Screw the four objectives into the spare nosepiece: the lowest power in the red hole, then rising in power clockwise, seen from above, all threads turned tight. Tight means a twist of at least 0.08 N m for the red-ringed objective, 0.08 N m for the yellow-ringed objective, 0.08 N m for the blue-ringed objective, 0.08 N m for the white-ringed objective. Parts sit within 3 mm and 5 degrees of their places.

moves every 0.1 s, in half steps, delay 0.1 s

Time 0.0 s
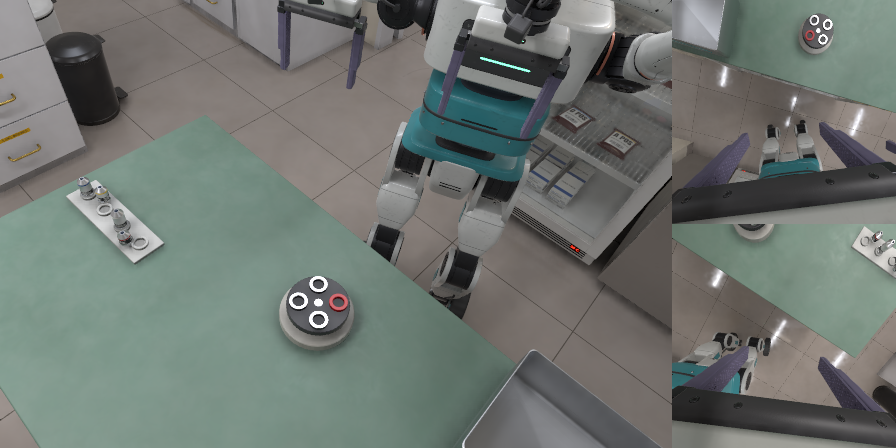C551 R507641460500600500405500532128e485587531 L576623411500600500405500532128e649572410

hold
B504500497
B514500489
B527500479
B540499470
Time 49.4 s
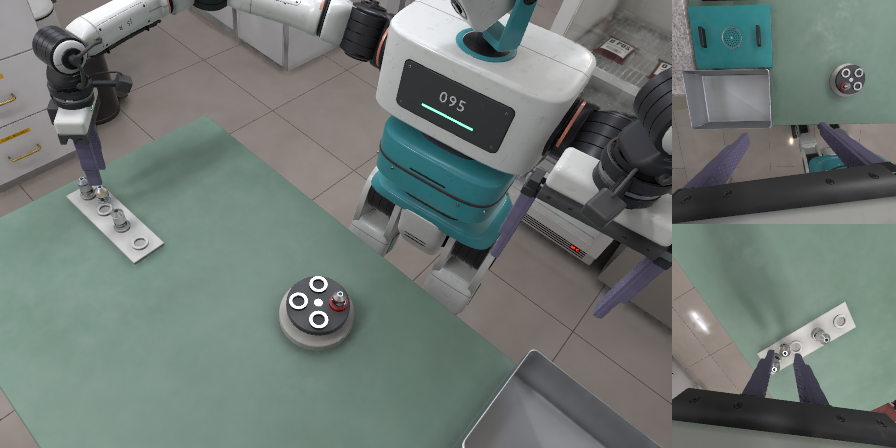C551 R400684421496600493517493402036e452610482 L583623335500600500419500558128e653584341

R496544494498500494500
R498550494498498494500
R500544496
R502530496498500498500
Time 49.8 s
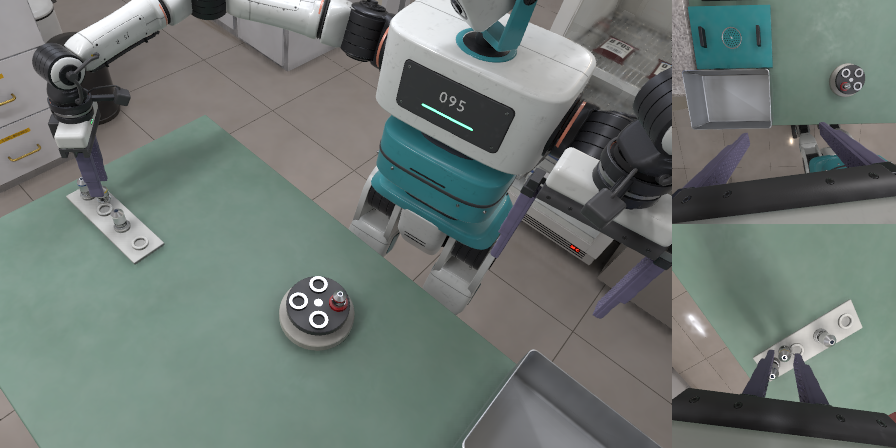C551 R400693420500600492517492402036e452613478 L583623335500600500419500558128e653584341

R502518498
R500512498
hold
hold
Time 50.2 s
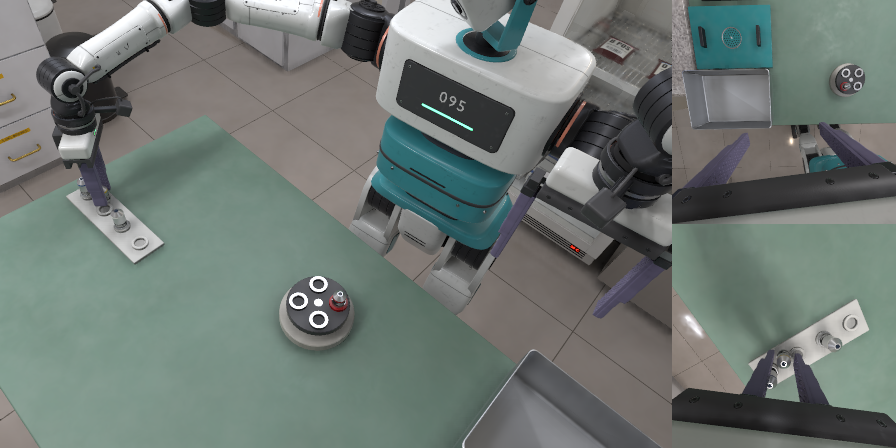C551 R400698419501600491517491402036e451615477 L583623335500600500419500558128e653584341

hold
R500500502500500500464
hold
hold
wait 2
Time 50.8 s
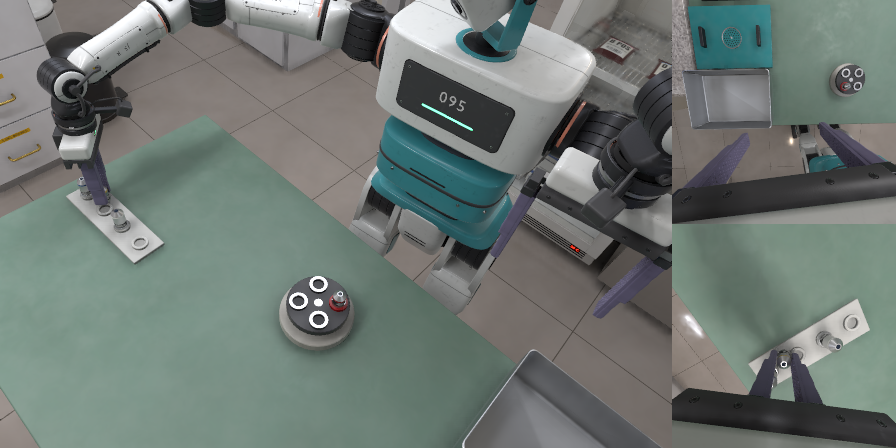C551 R400698419501600491517491402023e451615477 L583623335500600500419500558128e653584341

hold
R500494500
R500484500
R500466500
R500448500
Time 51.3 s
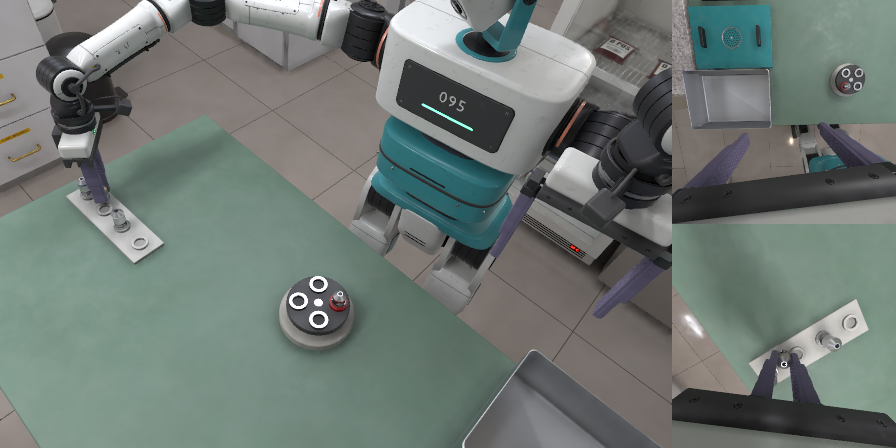C551 R400696419501600491517491402022e451615478 L583623335500600500419500558128e653584341

R510438494502476502500
R528430484502434504500
R552440467502404506500e506472504
R577460453500396508500e504476504
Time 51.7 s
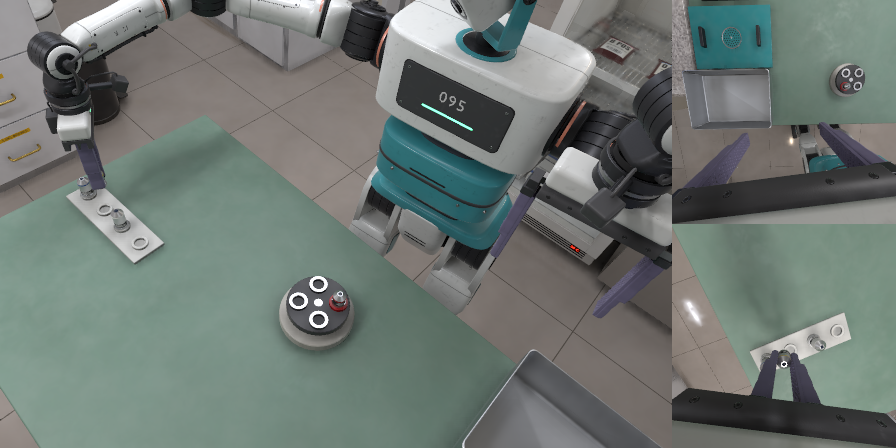C551 R404681416501600492549493413022e452609479 L583623335500600500419500558128e653584341

R595478443500396508500
R601488439500396506500
R601492439502396504500
R599494439502398504500
